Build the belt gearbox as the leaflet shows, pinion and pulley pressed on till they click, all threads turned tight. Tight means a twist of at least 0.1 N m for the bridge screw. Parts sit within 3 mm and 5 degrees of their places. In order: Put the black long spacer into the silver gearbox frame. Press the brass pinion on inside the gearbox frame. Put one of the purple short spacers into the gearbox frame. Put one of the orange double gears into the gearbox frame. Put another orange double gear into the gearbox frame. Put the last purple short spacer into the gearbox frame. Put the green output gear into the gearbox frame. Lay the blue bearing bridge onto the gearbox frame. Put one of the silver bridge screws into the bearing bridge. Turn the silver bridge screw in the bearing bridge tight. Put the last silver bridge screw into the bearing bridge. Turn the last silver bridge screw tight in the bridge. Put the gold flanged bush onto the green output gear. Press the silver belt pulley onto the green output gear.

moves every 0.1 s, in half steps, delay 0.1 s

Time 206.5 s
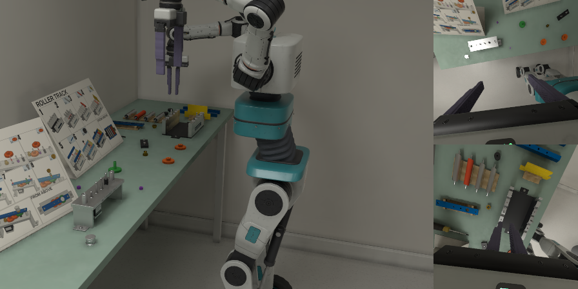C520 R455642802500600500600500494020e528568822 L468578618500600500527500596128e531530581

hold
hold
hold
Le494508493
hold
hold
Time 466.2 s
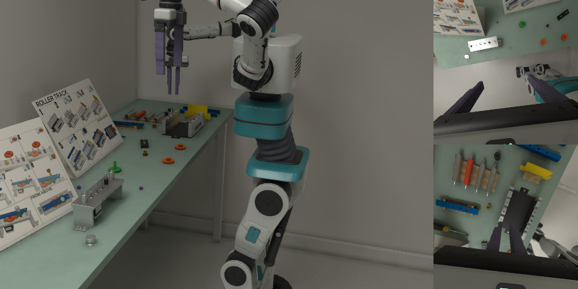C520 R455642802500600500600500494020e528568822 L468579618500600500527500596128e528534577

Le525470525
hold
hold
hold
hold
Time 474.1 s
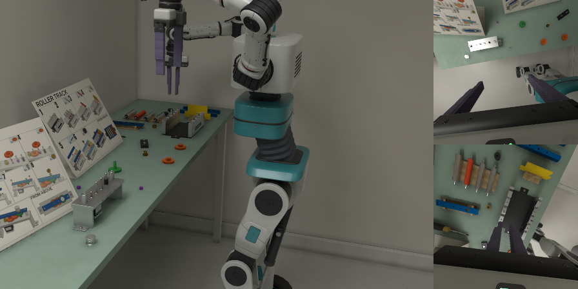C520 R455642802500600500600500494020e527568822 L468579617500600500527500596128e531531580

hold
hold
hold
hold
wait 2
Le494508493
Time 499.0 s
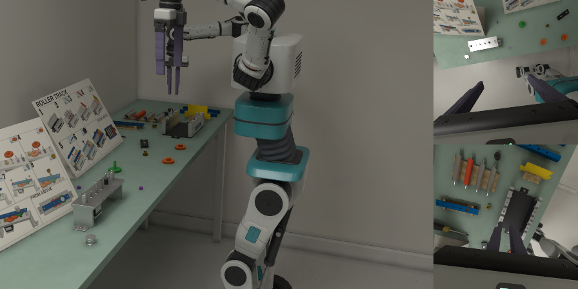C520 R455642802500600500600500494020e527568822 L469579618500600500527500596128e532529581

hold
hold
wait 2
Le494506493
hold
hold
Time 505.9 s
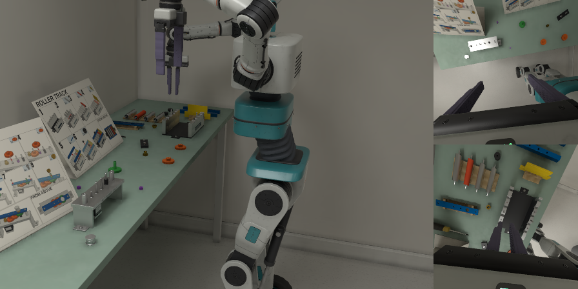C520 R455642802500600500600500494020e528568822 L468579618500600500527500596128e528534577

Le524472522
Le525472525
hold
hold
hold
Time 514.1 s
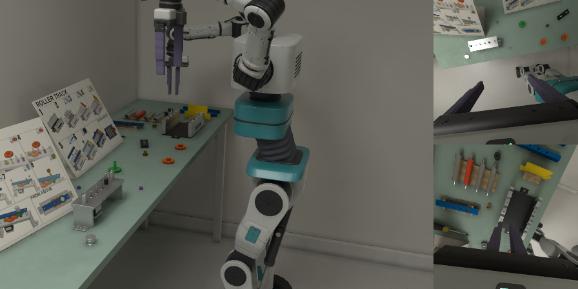C520 R455642802500600500600500494020e528568822 L468579617500600500527500596128e532529582

hold
hold
Le496504494
hold
hold
hold
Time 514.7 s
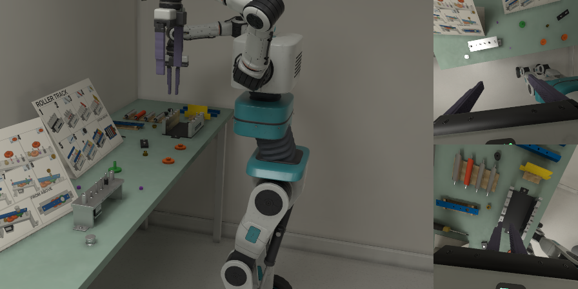C520 R455642802500600500600500494020e527568822 L468579617500600500527500596128e531530581

hold
Le493506495
hold
Le494508493
hold
hold
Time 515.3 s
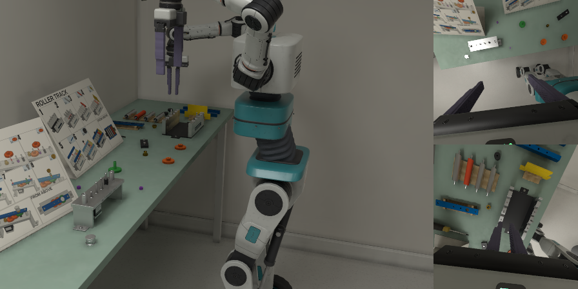C520 R455642802500600500600500494020e527568822 L469579618500600500527500596128e530531580

hold
Le495504496
hold
hold
hold
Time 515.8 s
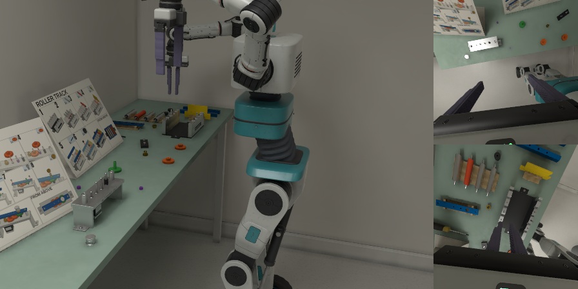C520 R455642802500600500600500494020e527568822 L468579617500600500527500596128e530532579

Le493508495
hold
hold
hold
hold
Le495504496
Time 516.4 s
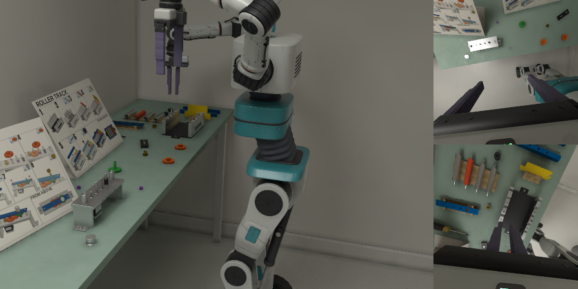C520 R455642802500600500600500494020e528568822 L469579618500600500527500596128e529533578

hold
hold
Le495506496
hold
hold
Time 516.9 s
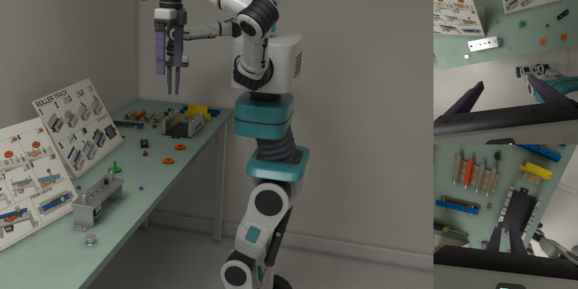C520 R455643802500600500600500494020e527568822 L469579618500600500527500596128e528534577

hold
hold
Le508490507
Le521476519
Le525470525
Le519480518
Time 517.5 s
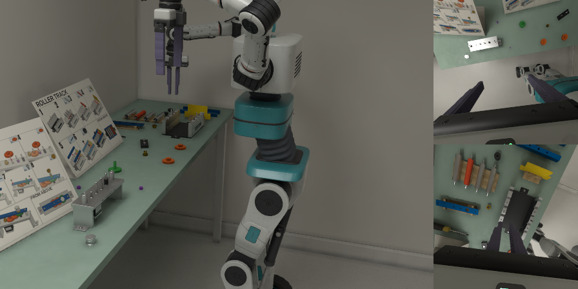C520 R455642802500600500600500494020e527568822 L468579617500600500527500596128e530532579

hold
hold
hold
hold
Le495506496
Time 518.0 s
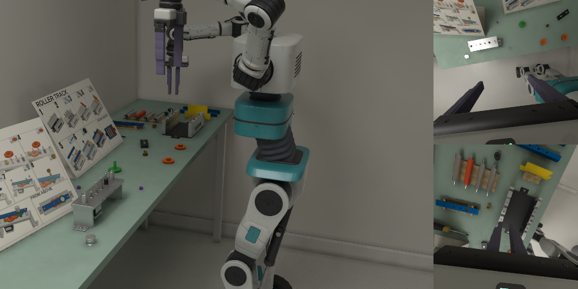C520 R455642802500600500600500494020e527568822 L469579617500600500527500596128e532529581

hold
hold
hold
hold
Le494506493
hold
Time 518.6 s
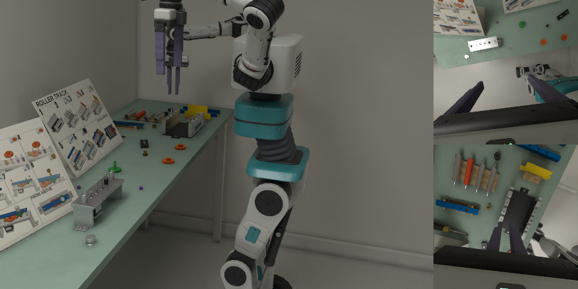C520 R455642802500600500600500494020e528568822 L468578618500600500527500596128e531530581

Le494508493
hold
hold
hold
hold
Le494506493
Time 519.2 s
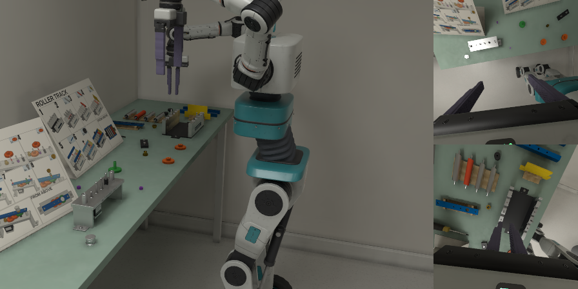C520 R455642802500600500600500494020e528568822 L469579618500600500527500596128e530532579

hold
hold
hold
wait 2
Le493508495
hold
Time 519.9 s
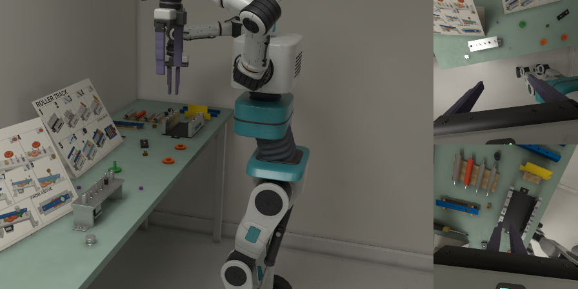C520 R455642802500600500600500494020e527568822 L468579618500600500527500596128e529532579

hold
hold
hold
hold
Le495504496
hold
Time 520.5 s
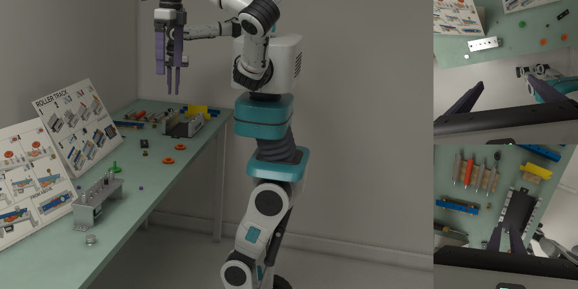C520 R455642802500600500600500494020e528568822 L468579618500600500527500596128e529533578

hold
hold
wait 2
Le516482515
Le527468525
Le522476521
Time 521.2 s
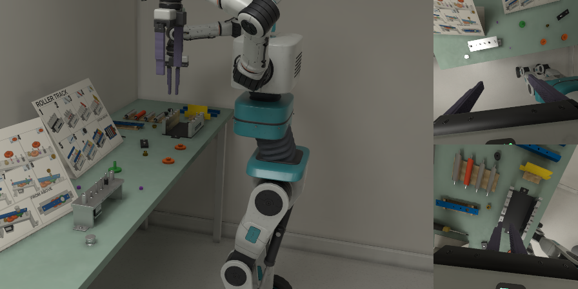C520 R455642802500600500600500494020e527568822 L468579617500600500527500596128e529532579

hold
hold
hold
hold
hold
hold
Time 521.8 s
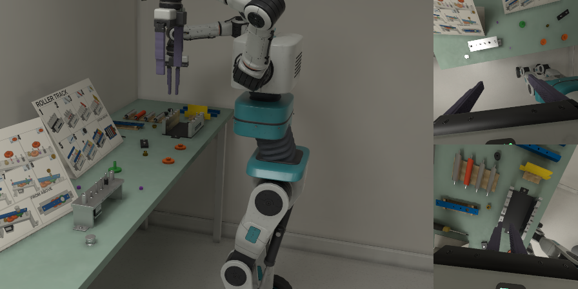C520 R455642802500600500600500494020e527568822 L469579618500600500527500596128e532529581

Le494508493
hold
hold
hold
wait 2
Le494506493
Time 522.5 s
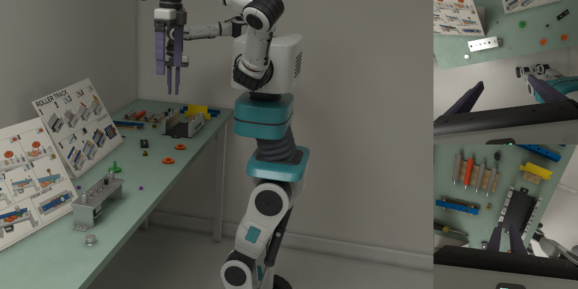C520 R455642802500600500600500494020e528568822 L468579618500600500527500596128e531530581

hold
hold
hold
hold
Le494508493
hold
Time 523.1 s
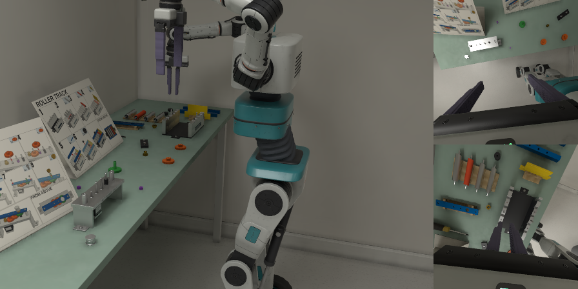C520 R455642802500600500600500494020e527568822 L469579618500600500527500596128e530531580

hold
hold
Le495504496
hold
hold
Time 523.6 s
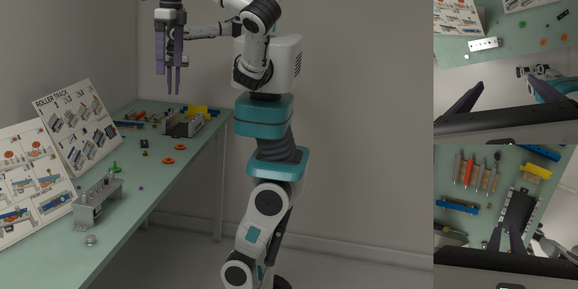C520 R455642802500600500600500494020e527568822 L468578618500600500527500596128e529532579

Le493508495
hold
hold
hold
hold
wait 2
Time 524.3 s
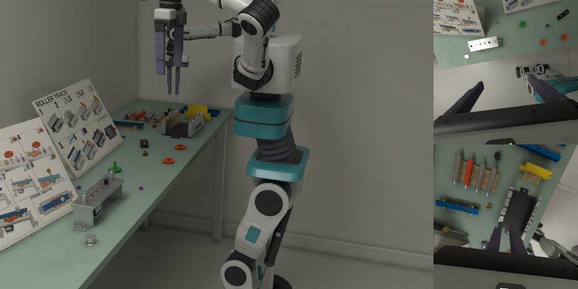C520 R455642802500600500600500494020e528568822 L469579618500600500527500596128e528534578

Le493506495
hold
hold
hold
hold
Le506492507
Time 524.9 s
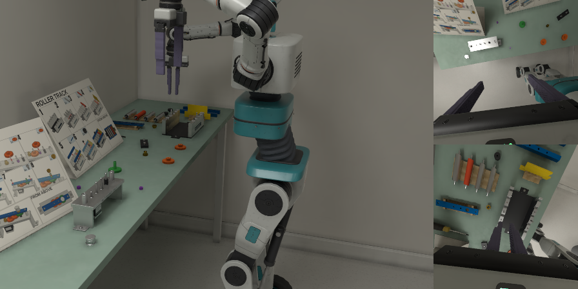C520 R455642802500600500600500494020e527568822 L468579618500600500527500596128e528534577

Le517478517
Le525472525
Le520478521
hold
hold
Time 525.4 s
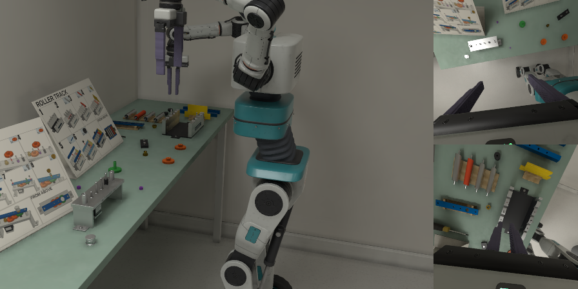C520 R455642802500600500600500494020e528568822 L469578618500600500527500596128e532530581

hold
hold
hold
Le494508493
hold
hold
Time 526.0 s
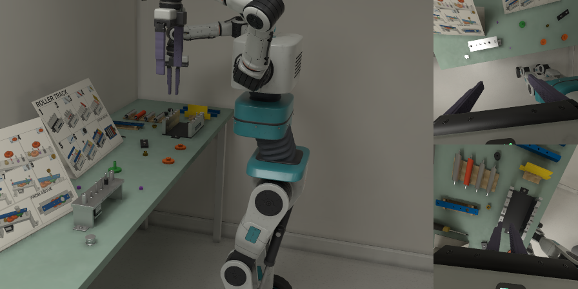C520 R455643802500600500600500494020e528568822 L468579618500600500527500596128e531530581

hold
hold
hold
Le492508493
hold
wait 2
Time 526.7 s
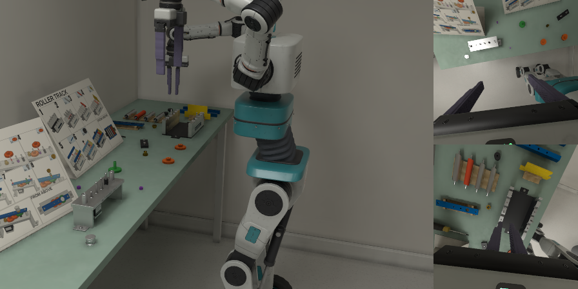C520 R455642802500600500600500494020e528568822 L469579618500600500527500596128e530531580

hold
Le495504496
hold
hold
Le495506496
hold
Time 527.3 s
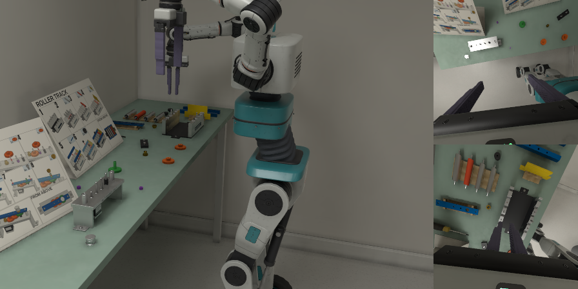C520 R455642802500600500600500494020e527568822 L468579618500600500527500596128e530532579

hold
hold
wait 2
Le494506493
hold
hold
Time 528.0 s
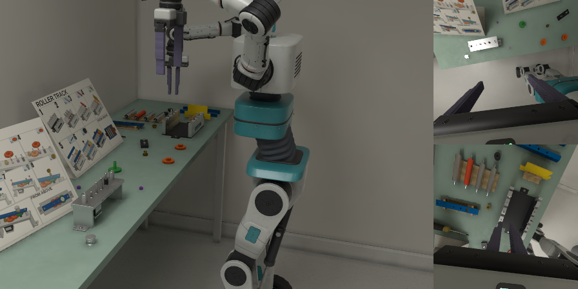C520 R455642802500600500600500494020e528568822 L469578618500600500527500596128e529533578

hold
hold
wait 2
Le495506496
hold
hold
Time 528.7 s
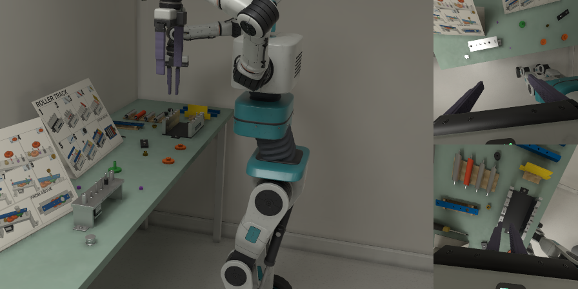C520 R455643802500600500600500494020e527568822 L469579618500600500527500596128e528534577

hold
hold
Le505494504
Le516482515
Le525472525
Le522476521
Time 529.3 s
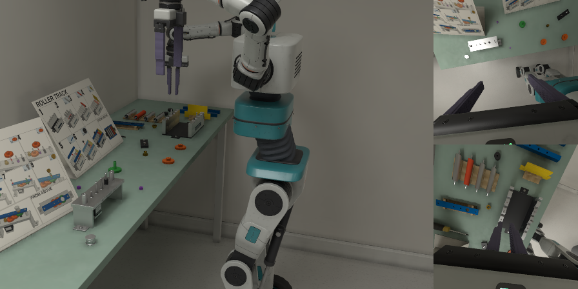C520 R455642802500600500600500494020e527568822 L468579617500600500527500596128e529532579

hold
hold
hold
hold
hold
Le494508493
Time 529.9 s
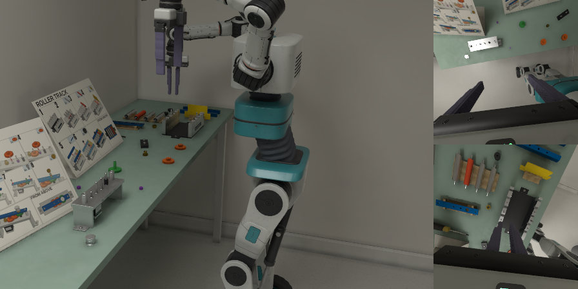C520 R455642802500600500600500494020e527568822 L469579618500600500527500596128e532529581

hold
hold
hold
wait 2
Le492508493
hold
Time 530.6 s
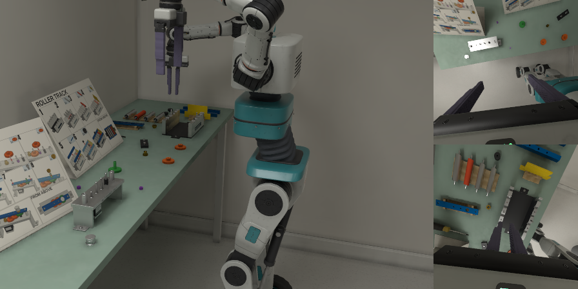C520 R455642802500600500600500494020e528568822 L468579618500600500527500596128e531530581

hold
hold
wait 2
Le492508493
hold
hold
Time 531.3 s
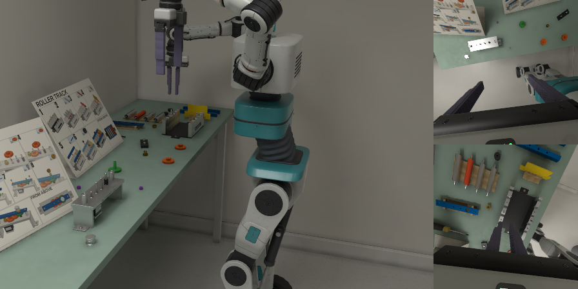C520 R455642802500600500600500494020e527568822 L468578618500600500527500596128e530532579

hold
hold
hold
Le493508495
hold
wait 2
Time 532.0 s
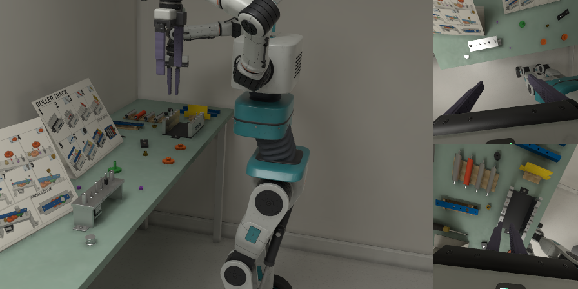C520 R455643802500600500600500494020e528569822 L469579618500600500527500596128e528534578

hold
hold
Le495504496
hold
hold
hold
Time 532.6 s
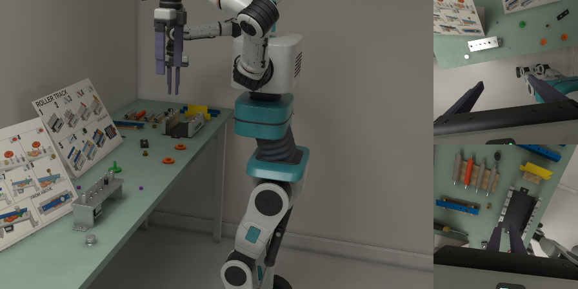C520 R455642802500600500600500494020e528568822 L468579618500600500527500596128e528534577

hold
Le513484511
Le525470525
Le523474524
hold
hold
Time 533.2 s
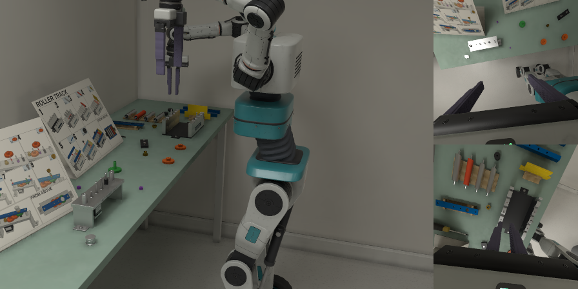C520 R455643802500600500600500494020e527568822 L469579618500600500527500596128e532530581

hold
hold
hold
Le494508493
hold
hold
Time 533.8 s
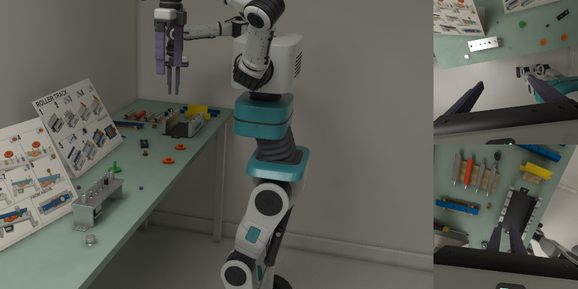C520 R455642802500600500600500494020e528568822 L469579618500600500527500596128e531530581

hold
hold
hold
Le494506493
hold
hold
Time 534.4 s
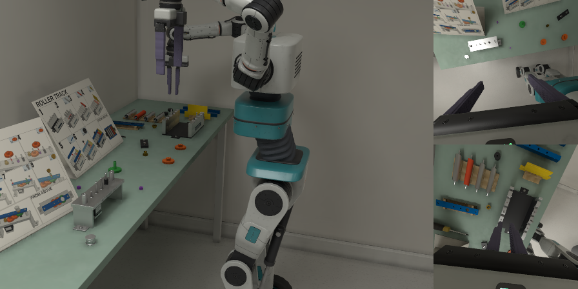C520 R455642802500600500600500494020e528568822 L469578618500600500527500596128e531531580

hold
hold
Le493506495
hold
Le494508493
hold
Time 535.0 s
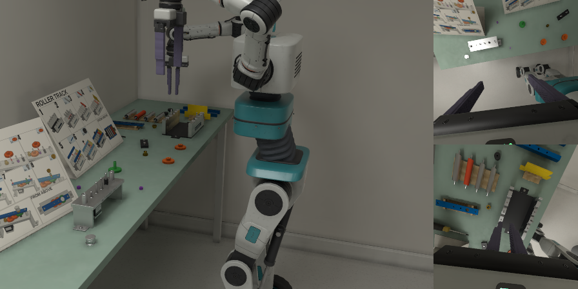C520 R455642802500600500600500494020e527568822 L468579617500600500527500596128e530532579

hold
hold
hold
Le495506496
hold
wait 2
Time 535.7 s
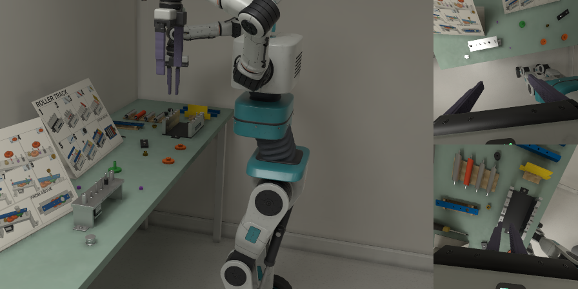C520 R455642802500600500600500494020e528568822 L469579617500600500527500596128e528533578

hold
hold
Le493506495
hold
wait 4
Le513484511
